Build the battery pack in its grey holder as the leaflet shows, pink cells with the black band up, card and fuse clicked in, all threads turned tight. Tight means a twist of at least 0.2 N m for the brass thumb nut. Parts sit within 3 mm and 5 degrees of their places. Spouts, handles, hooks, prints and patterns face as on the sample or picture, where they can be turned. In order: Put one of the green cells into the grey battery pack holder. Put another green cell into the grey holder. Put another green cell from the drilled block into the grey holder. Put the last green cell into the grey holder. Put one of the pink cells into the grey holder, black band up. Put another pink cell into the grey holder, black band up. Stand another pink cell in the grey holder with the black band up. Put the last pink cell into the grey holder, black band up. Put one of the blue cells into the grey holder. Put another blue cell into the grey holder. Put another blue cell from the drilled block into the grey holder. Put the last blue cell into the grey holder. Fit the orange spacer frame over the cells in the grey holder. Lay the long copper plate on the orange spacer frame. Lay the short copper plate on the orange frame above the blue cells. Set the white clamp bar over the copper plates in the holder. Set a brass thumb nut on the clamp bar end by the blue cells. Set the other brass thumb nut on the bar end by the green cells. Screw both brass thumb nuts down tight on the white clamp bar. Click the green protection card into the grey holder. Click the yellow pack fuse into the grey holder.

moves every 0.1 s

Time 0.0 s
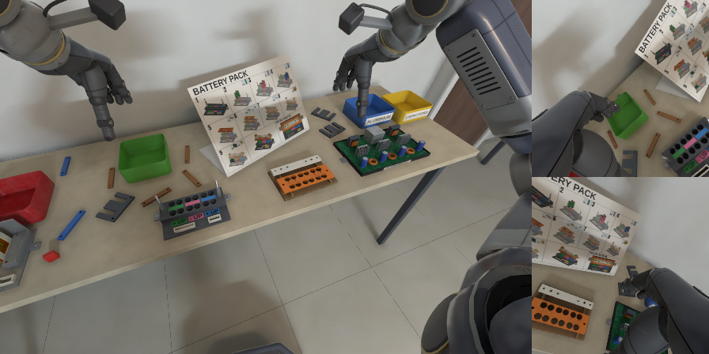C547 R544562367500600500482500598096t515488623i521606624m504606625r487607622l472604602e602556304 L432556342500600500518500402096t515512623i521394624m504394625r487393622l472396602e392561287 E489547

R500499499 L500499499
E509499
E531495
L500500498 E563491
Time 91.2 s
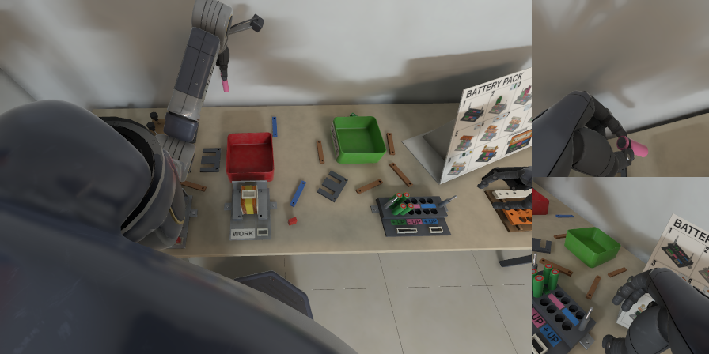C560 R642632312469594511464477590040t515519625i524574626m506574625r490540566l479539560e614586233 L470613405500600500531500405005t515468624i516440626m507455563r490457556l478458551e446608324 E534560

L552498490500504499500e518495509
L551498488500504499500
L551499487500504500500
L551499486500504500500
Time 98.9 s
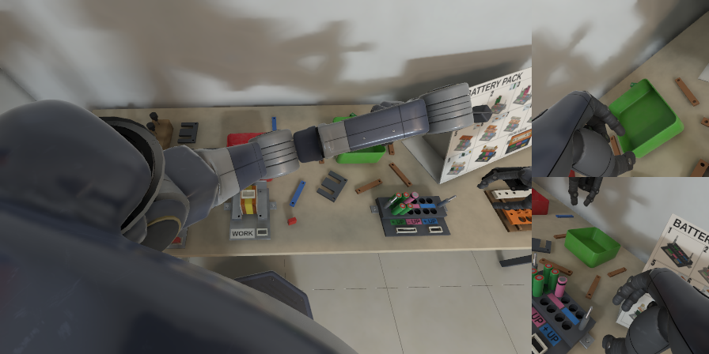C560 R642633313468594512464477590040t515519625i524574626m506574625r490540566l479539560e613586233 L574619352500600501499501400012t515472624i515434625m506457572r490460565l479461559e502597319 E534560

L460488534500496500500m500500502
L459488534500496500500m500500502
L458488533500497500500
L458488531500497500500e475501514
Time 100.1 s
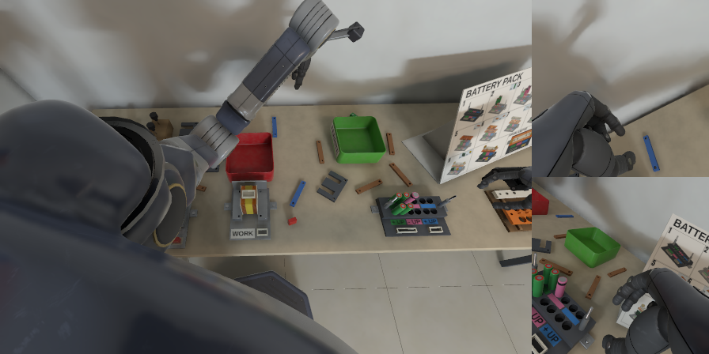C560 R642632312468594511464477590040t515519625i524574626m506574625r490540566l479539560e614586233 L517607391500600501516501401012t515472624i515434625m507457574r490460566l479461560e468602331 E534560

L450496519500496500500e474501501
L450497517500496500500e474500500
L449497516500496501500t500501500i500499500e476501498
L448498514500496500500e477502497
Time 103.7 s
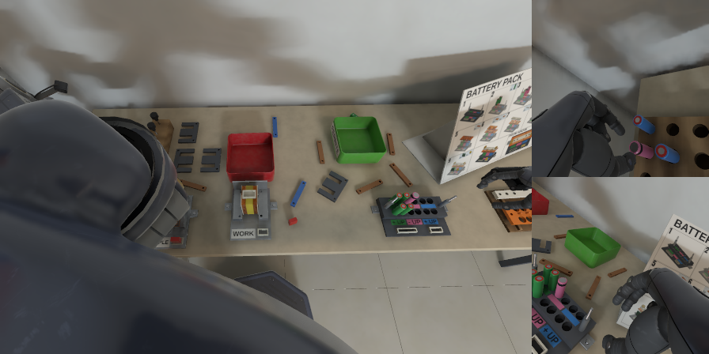C560 R642633313469594511464477590040t515519625i524574626m506574625r490540566l479539560e614586234 L337644382500600500556499417013t515473624i515433625m506457574r490460566l479461560e407593308 E534560

L501502499
hold
hold
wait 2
L502499498
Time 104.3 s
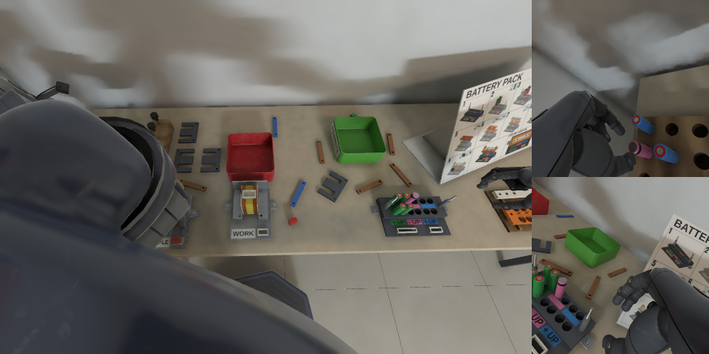C560 R642633313469594511464477590040t515519625i524574626m506574625r490540566l479539560e614586234 L337645383500600500556500417013t515473624i515433625m506457574r490460566l479461560e407593308 E534560

hold
L501500498
hold
hold
L501505499
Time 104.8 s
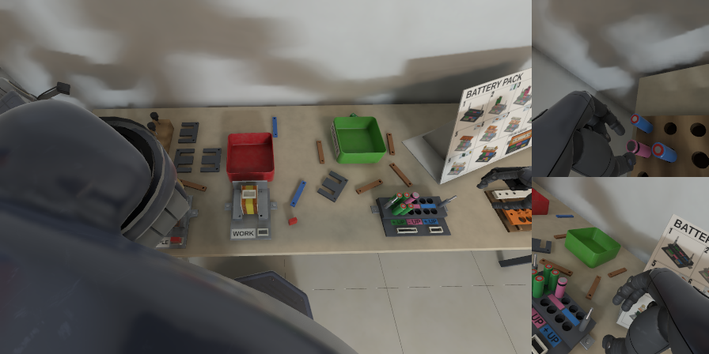C560 R642633313469594511464477590040t515519625i524574626m506574625r490540566l479539560e614586234 L337645382500600500556500417013t515473624i515433625m506457574r490460566l479461560e407594308 E534560

L501511498t500495500i500503500
L501513498i500504500
L500511499t500495500
L500506499t500495500i500504500
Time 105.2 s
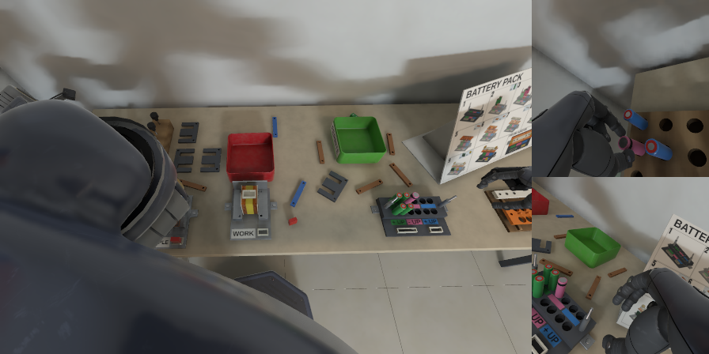C560 R642633313469594511464477590040t515519625i524574626m506574625r490540566l479539560e614586234 L337650382500600500556500417007t515469624i515436625m506457574r490460566l479461560e408594308 E534560

Lt500496500i500504500
Lt500501500i500502500
Lt501496498i501505498
Lt501490497i502509497m500500497r500500497l500500498
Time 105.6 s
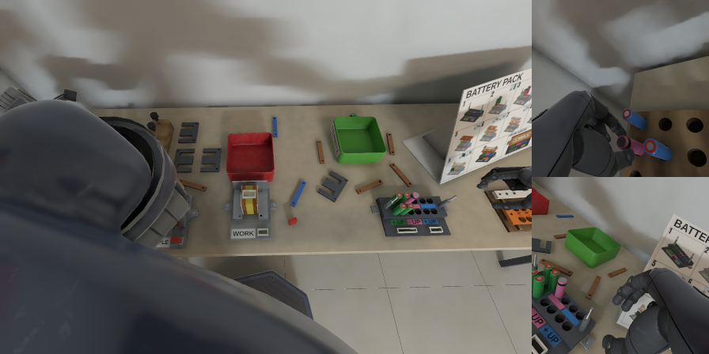C560 R642633313469594511464477590040t515519625i524574626m506574625r490540566l479539560e614586234 L337651382500600500556500417006t515468625i515438625m506457574r490460566l479461560e408594308 E534560

Lt501484495i502512496l501500497
Lm500500497
Li501512496m500500497r500500497l501499497
Lt502487496i502513496m500500497
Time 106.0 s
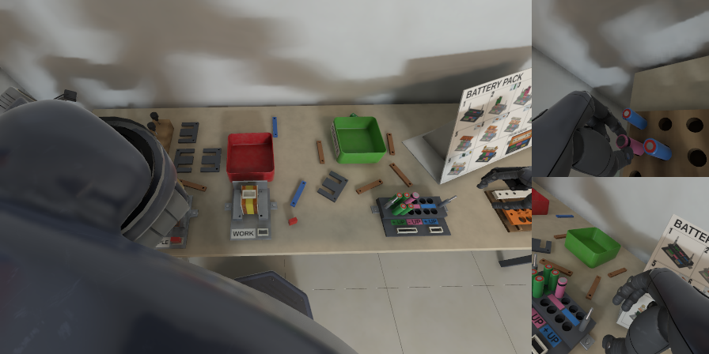C560 R642633313469594511464477590040t515519625i524574626m506574625r490540566l479539560e614586234 L337651382500600500556500417004t515466624i516438625m507457571r490460563l479461557e408594308 E534560

Lm500500497r500500497l500500498
L500497499m500500497r500500497l500500498
L500488499
L500476498m500500497r500499497l500499498
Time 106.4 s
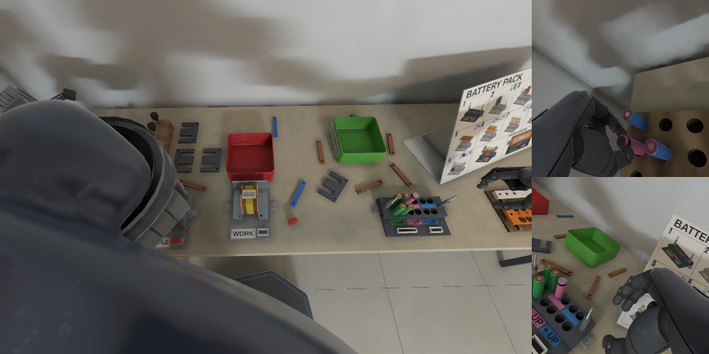C560 R642633313469594511464477590040t515519625i524574626m506574625r490540566l479539560e614586234 L337649382500600500556500417004t515466624i516438625m507456567r491460559l479461554e408594308 E534560

L500462498
L501452499m500500497l500499498
L505447500m500499498r499499499
L511449501500501500500
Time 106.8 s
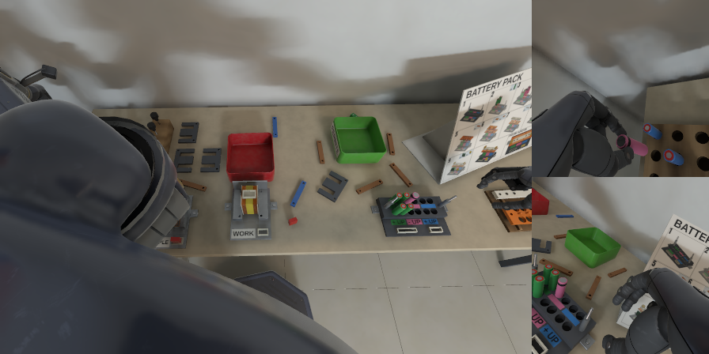C560 R642633313469594511464477590040t515519625i524574626m506574625r490540566l479539560e614586234 L338630382500600500556500417004t515466624i516438625m507456564r490459557l479459552e406593308 E534560

L524458506500502500500
L537469511500504500500m500499499r500498499l500499499e506508501
L547481513500505499500e510513501
L551488513500506499500
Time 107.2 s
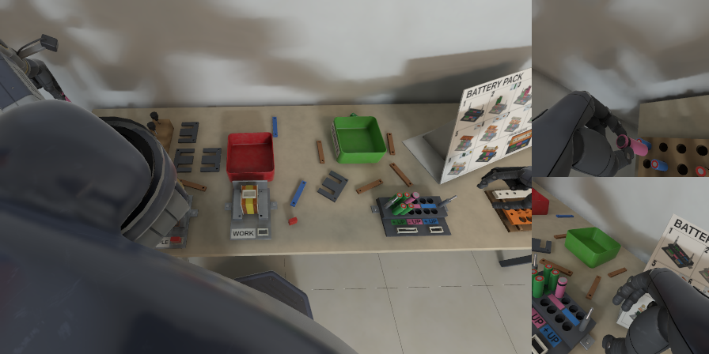C560 R642632313469594511464477590040t515519625i524574626m506574625r490540566l479539560e614586234 L353615387499600500552500414005t515466624i516438625m507455563r490457556l478459551e409595308 E534560

L552491514500506499500
L552491514500506499500
L552491514500506500500
L552491513500506500500
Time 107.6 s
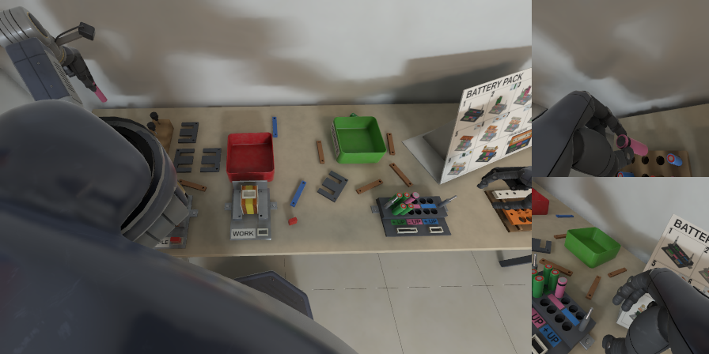C560 R642632313469594511464477590040t515519625i524574626m506574625r490540566l479539560e614586234 L376612393499600500544501410005t515466624i516438625m507455563r490457556l478458551e415601310 E534560

L552491512500506499500
L551490512500506499500e511502509
L552491511500506500500e511502509
L553492509500506500500e512502510
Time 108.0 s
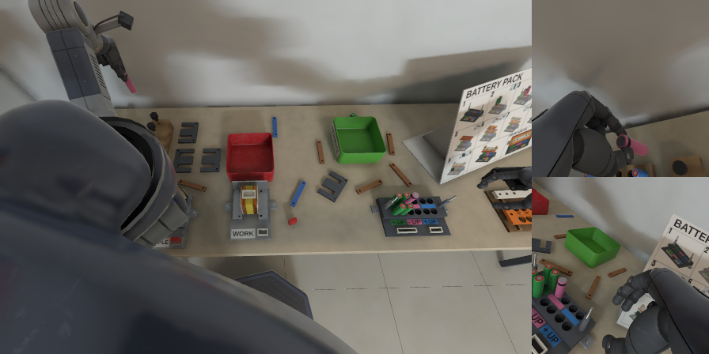C560 R642633313469594511464477590040t515519625i524574626m506574625r490540566l479539560e614586234 L399608399499600501535501407005t515466624i516438625m507455563r490457556l478458551e421603314 E534560

L553492507500506499500
L553492506500506499500
L553493505500506500500
L554494503500506500500
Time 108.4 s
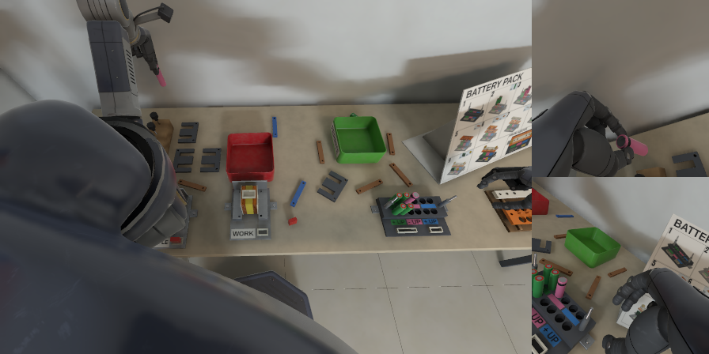C560 R642632313469594511464477590040t515519625i524574626m506574625r490540566l479539560e614586234 L422605402500600501527501404005t515466624i516438625m507455563r490457556l478458551e427605318 E534560

L554494501500506500500
L554494500500506500500
L554495498499506499500e514498511
L553496496500506499500e514498510
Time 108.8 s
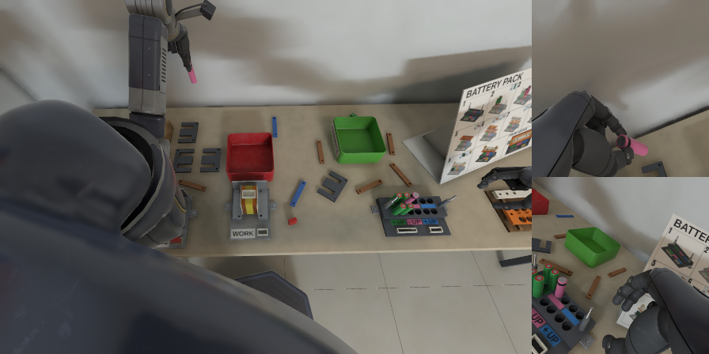C560 R642632313469594511464477590040t515519625i524574626m506574625r490540566l479539560e614586233 L447603402500600500518500402005t515466624i516438625m507455563r490457556l478458551e434605322 E534560

L553496495500506500500e516499509
L553497493500507500500
L553497491500507500500
L553498488500506499500
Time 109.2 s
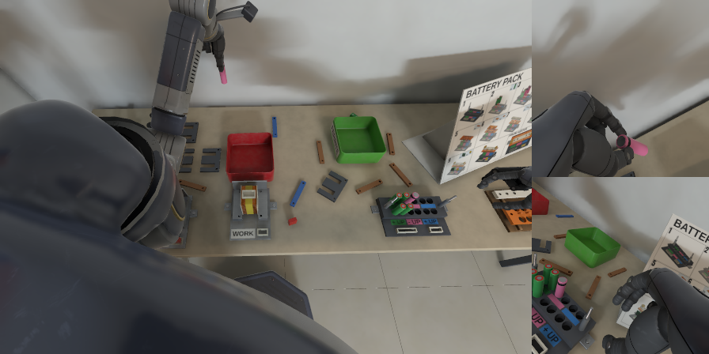C560 R642633312469594511464477590040t515519625i524574626m506574625r490540566l479539560e614586233 L470602400499600500508500400005t515466624i516438625m507455563r490457556l478458551e442604326 E534560

L552499486500506499500
L552500485500506500500
L551500484500506500500e520496508
L551500482500506499500e520496507
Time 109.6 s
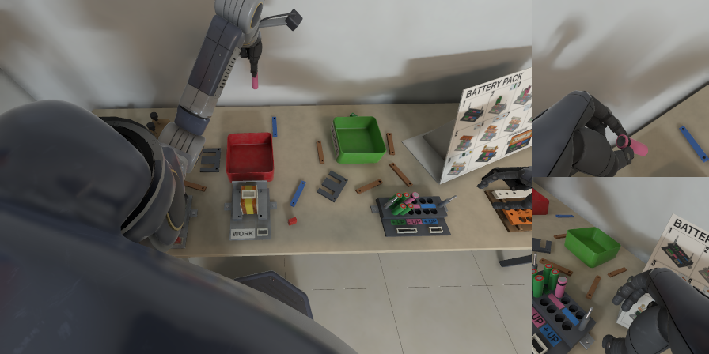C560 R642633312468594511464477590040t515519625i524574626m506574625r490540566l479539560e614586233 L494602394500600500499500400005t515466624i516438625m507455563r490457556l478458551e451604329 E534560

L550501480500506499500e522497505
L549502478500506500500
L548502476500506500500
L548503475500506500500
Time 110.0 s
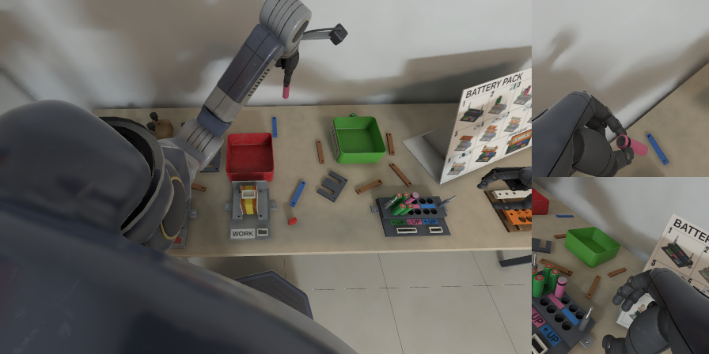C560 R642633312468594511464477590040t515519625i524574626m506574625r490540566l479539560e614586233 L516603384500600500490500400005t515466624i516438625m507455563r490457556l478458551e461603330 E534560

L547504474500506499500
L545504473500506499500t503487496e524496501
L544504471499506500500
L544504470500506500500
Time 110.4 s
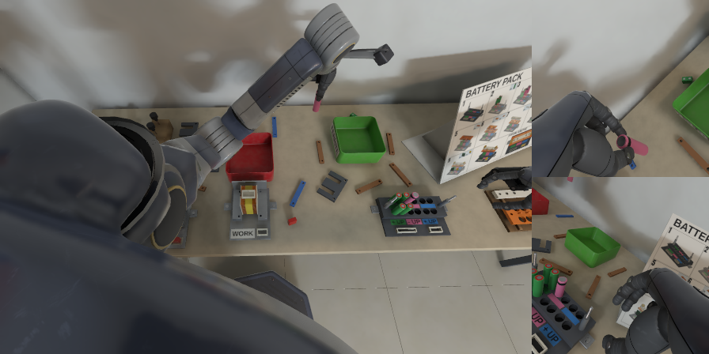C560 R642633312468594511464477590040t515519625i524574626m506574625r490540566l479539560e614586233 L537605372500600500481500402005t516466624i516439625m507455563r490457556l478458551e472602330 E534560

L543506468500506500500
L542506467500505499500
L541506466500505499500e526495495
L540507465500505500500
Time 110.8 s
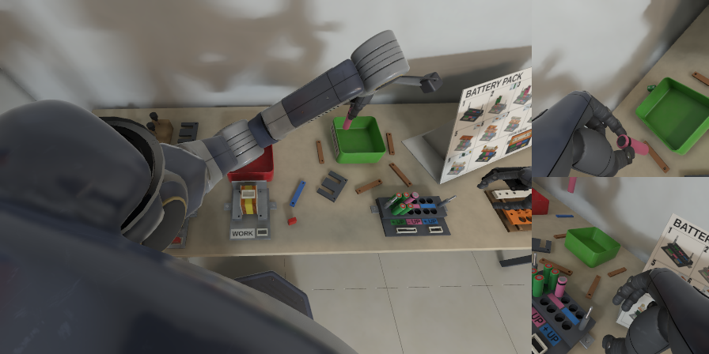C560 R642633312468594511464477590040t515519625i524574626m506574625r490540566l479539560e613586233 L556608358500600500473500404005t516466624i516439625m507455563r490457556l478458551e484601328 E534560

L539507465500505500500
L539507464500506499500
L539507464500506499500
L538507464500505499500
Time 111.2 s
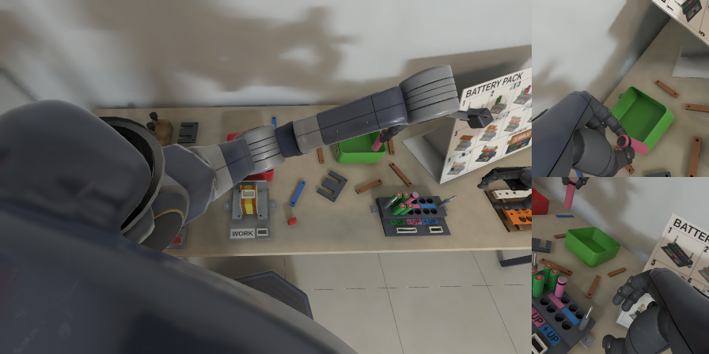C560 R642633312468594511464477590040t515519625i524574626m506574625r490540566l479539560e613586233 L574611342500600500465500406005t517466624i516439625m507455563r490457556l478458551e496599323 E534560

L538507464500505499500e528489487
L538507464500505500500
L538507464500505500500
L538508464500505499500
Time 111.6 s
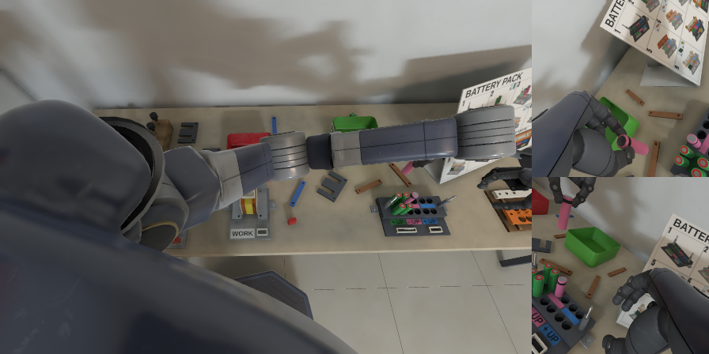C560 R642633313468594511464477590040t515519625i524574626m506574625r490540566l479539560e613586233 L589615328499600500459500409005t517466624i516439625m507455563r490457556l478458551e509594315 E534560

L537511466500505499500
L532517470500505499500
L521529479t500487496
L510542489500502499500
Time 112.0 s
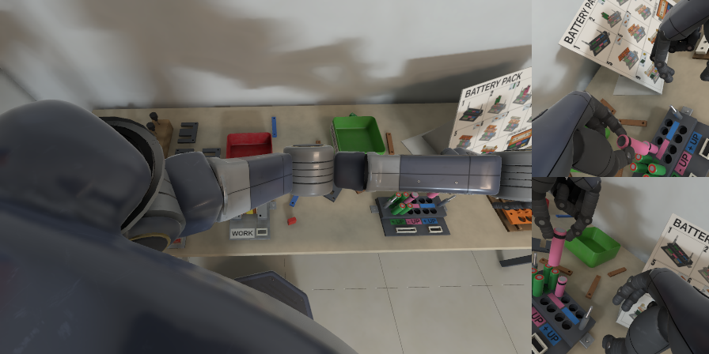C560 R641633313468594512464477590040t515519625i524574626m506574625r490540566l479539560e613587234 L606624314500600500452500412005t516466624i516439625m507455563r490457556l478458551e517592306 E534560

L502548497e496513493
L498545500e495511496
L496534501
L497522500
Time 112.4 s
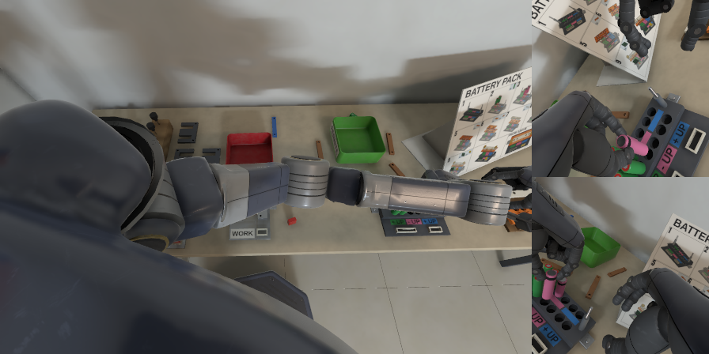C560 R641633313468594511464477590040t515519625i524574626m506574625r490540566l479539560e613587233 L606643313500600500452500413005t516466624i516439625m507455563r490457556l478458551e515597303 E534560

L498510500
hold
hold
hold
hold
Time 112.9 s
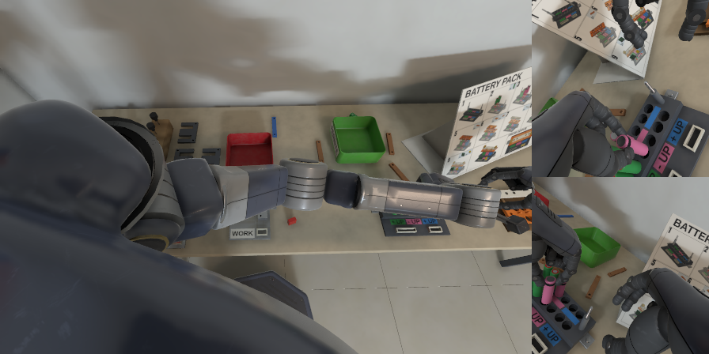C560 R642633313468594511464477590040t515519625i524574626m506574625r490540566l479539560e613587234 L606646313500600500451500413005t516466624i516439625m507455563r490457556l478458551e514598303 E534560

hold
L497499500
hold
L497499501
hold
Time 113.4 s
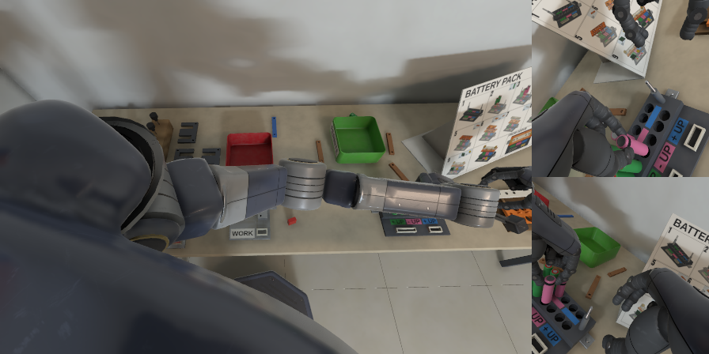C560 R642633313468594511464477590040t515519625i524574626m506574625r490540566l479539560e613586234 L606646313501600500451500413005t516466624i516439625m507455563r490457556l478458551e514598303 E534560

hold
hold
L498499499500500501500
L498501498
L498503498501500501500
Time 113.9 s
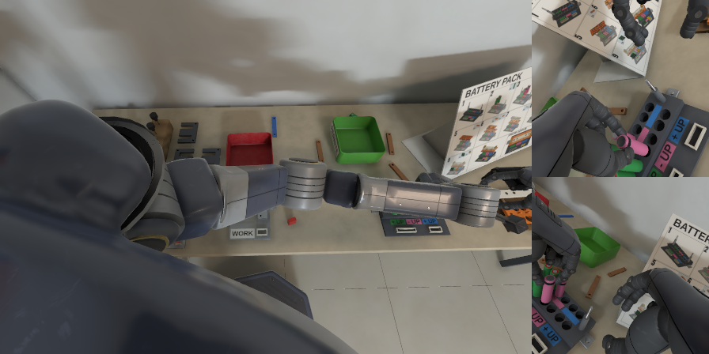C560 R642633313468594511464477590040t515519625i524574626m506574625r490540566l479539560e613586234 L606646313499600500452500413005t516466624i516439625m507455563r490457556l478458551e514598303 E534560

L498504498
L499504499
L498504500
L498504500
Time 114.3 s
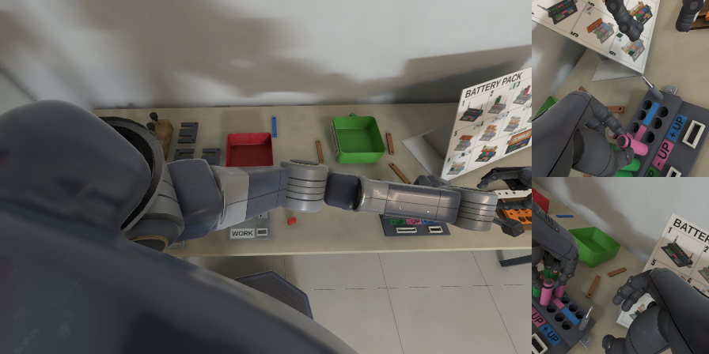C560 R642633313468594511464477590040t515519625i524574626m506574625r490540566l479539560e613586234 L606648313499600501451500413005t516466624i516439625m507455563r490457556l478458551e514599302 E534560

L499504500
L499505499
L498504499
L498503500
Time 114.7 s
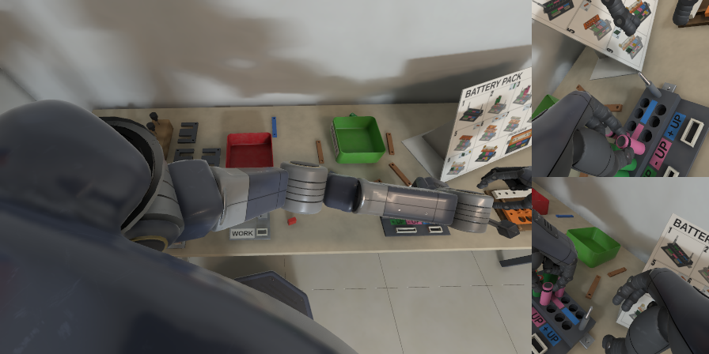C560 R642633313468594511464477590040t515519625i524574626m506574625r490540566l479539560e613587234 L606651313499600501452500413005t516466624i516439625m507455563r490457556l478458551e514599302 E534560

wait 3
Lt501493498i501507498
Lt500499500i500501500
L498498499t500501500i500499500
L498496499t500503500i500497500
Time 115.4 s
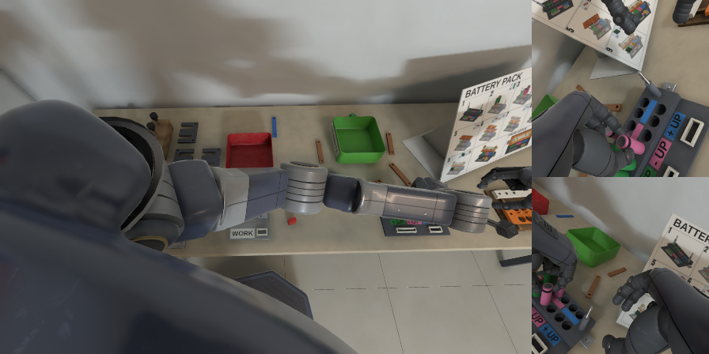C560 R642633313468594511464477590040t515519625i524574626m506574625r490540566l479539560e613586234 L606651313499600501451500413007t515468625i516437625m507455563r490457556l478458551e514599302 E534560

L498488500
L499477500
L498464501t500502500i500501500m500501502r500501501l500501501
L495455504500499500500i499500500m500501505r500501502
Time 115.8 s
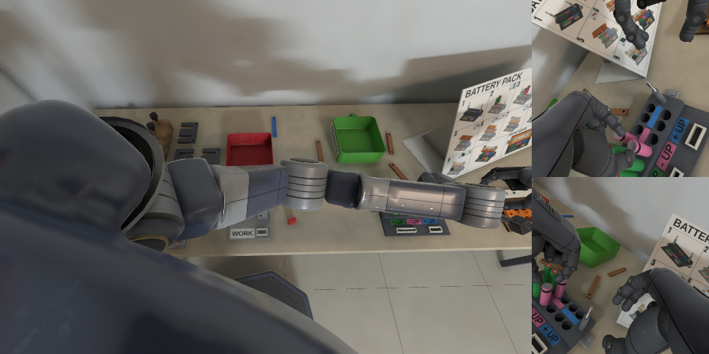C560 R642633313468594511464477590040t515519625i524574626m506574625r490540566l479539560e613586234 L606642313499600501451501413010t515470624i516435625m507455563r490457556l478459551e515597303 E534560

L486458512500498500500t500502500m500501506r500502506l500501504
L476466521500497500500r500501504l501501504e489497521
L468476530500496500500m500502505r500502507l501501506
L464482535500496500500r500501505
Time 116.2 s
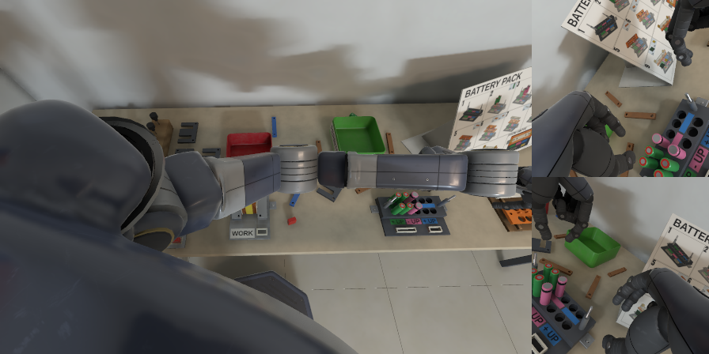C560 R641633313468594512464477590040t515519625i524574626m506574625r490540566l479539560e613586234 L597626322499600501455501411011t515472624i515435625m507457569r490459561l478460555e510597312 E534560

L462485537499495501500m499501504l500501504
L461485536499495501500r500500502l500500502
L462484536500495500500
L462484536501495500500m500499501e476502518
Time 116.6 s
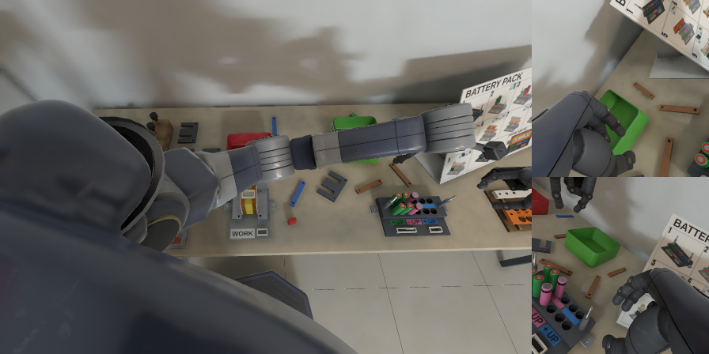C560 R642633313468594511464477590040t515519625i524574626m506574625r490540566l479539560e613586234 L581620338499600500462500407010t515472624i515435625m506458573r490460566l478461559e499600319 E534560

L462485536500495501500m500499501
L462484537500495501500
L462484537500495500500m500499501
L462484536500495500500
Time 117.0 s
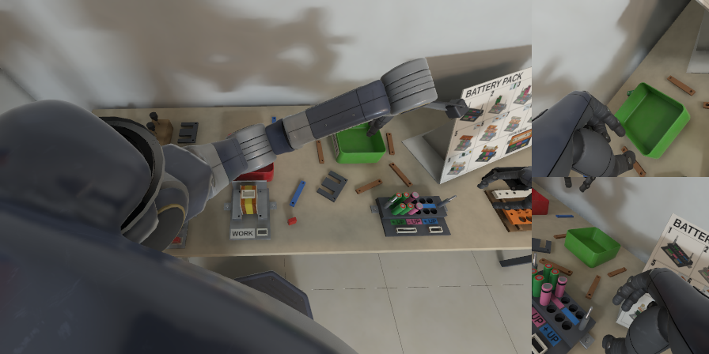C560 R642633313468594511464477590040t515519625i524574626m506574625r490540566l479539560e613586233 L565613354499600500469500405011t515472624i515435625m506457573r490460566l478461559e488601326 E534560

L462485535500495500500e478496513
L461485535500495500500
L459485534500495500500
L459486533500495500500
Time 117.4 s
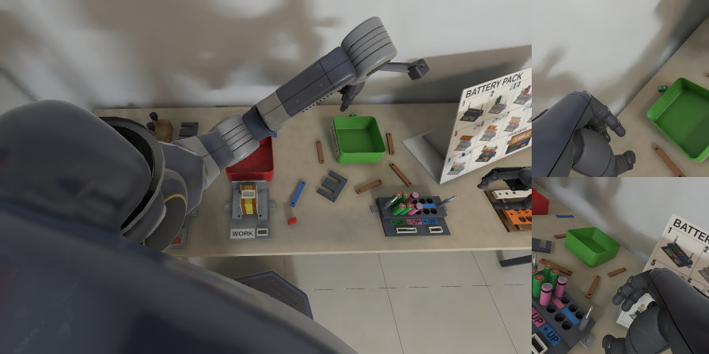C560 R642633312468594512464477590040t515519625i524574626m506574625r490540566l479539560e613586233 L548606370499600500477500403011t515472624i515435625m506457574r490460566l478461559e479600331 E534560

L458487532501495500500
L456488531501494500500e477496508
L455489529500494500500e477495508
L454490527500494500500e478496506
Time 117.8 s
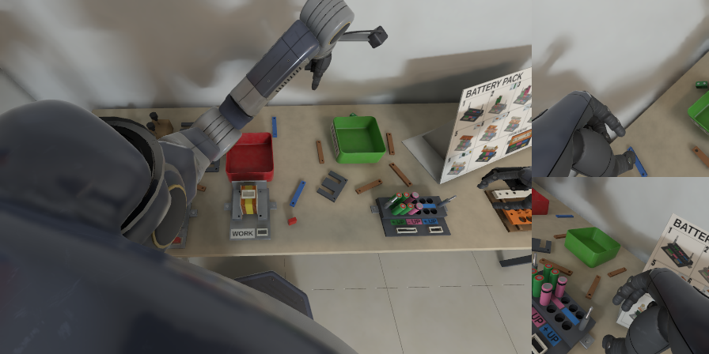C560 R642633312468594511464477590040t515519625i524574626m506574625r490540566l479539560e613586233 L529601384499600500485500401011t515472624i515435625m506457574r490460566l478461559e469598334 E534560

L453491526500494500500
L452492524500494500500
L451494522500494501500
L449495520500494501500
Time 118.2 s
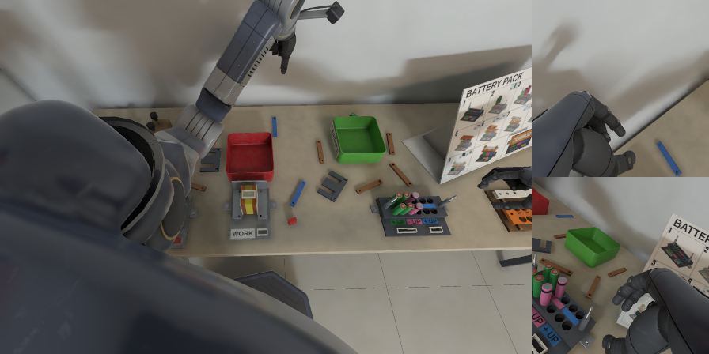C560 R642632312468594511464477590040t515519625i524574626m506574625r490540566l479539560e614586233 L508598395499600500494500400011t515472624i515435625m506457574r490460566l478461559e459598335 E534560

L448496517501493500500
L448497515501493500500t500502500i500498500e476499497
L447499513500493500500e476499496
L446500510500493500500e478501494
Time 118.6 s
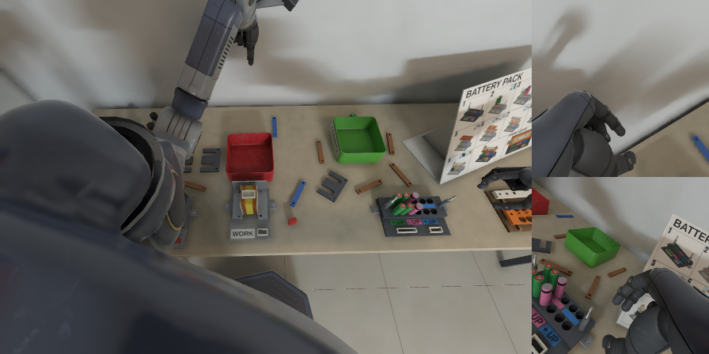C560 R642633312468594511464477590040t515519625i524574626m506574625r490540566l479539560e614586233 L486597403499600500504500400013t515473624i515434625m506456574r490460566l478461559e448598333 E534560

L447502507500494500500e479504492
L447503504500494500500e480504491
L446505502500493500500e480505489
L446506499500493500500
